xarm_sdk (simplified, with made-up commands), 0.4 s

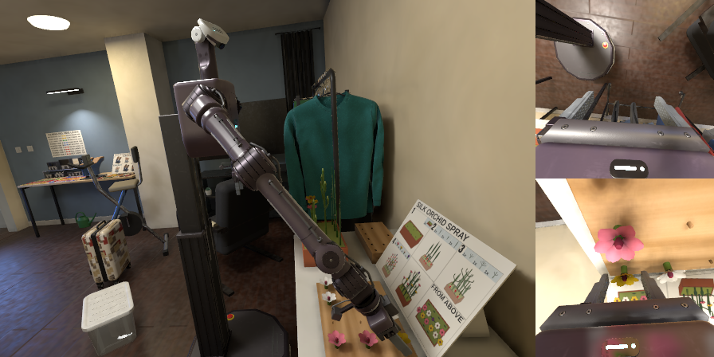R 562 -520 37, 57 -3 -82, 6 100 0, 58. L 46 364 210, 0 0 -100, 0 100 0, 110. Base. Camera 310 -1070 614, -7 97 -24, 99 4 -10
right.set_servo_cartesian([561.7, -520.2, 36.9, 180.0, 35.0, 176.8])
right.set_gripper_position(445)
left.set_servo_cartesian([46.2, 363.7, 209.9, -179.9, -0.1, 180.0])
left.set_gripper_position(850)
base.move(0.0, 0.0, 0.0)

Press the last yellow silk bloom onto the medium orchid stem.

right.set_servo_cartesian([562.1, -520.8, 36.7, 180.0, 35.0, 176.7])
right.set_gripper_position(136)
left.set_servo_cartesian([46.5, 363.7, 209.8, -179.9, -0.1, 180.0])
base.move(-0.1, 0.0, 0.0)
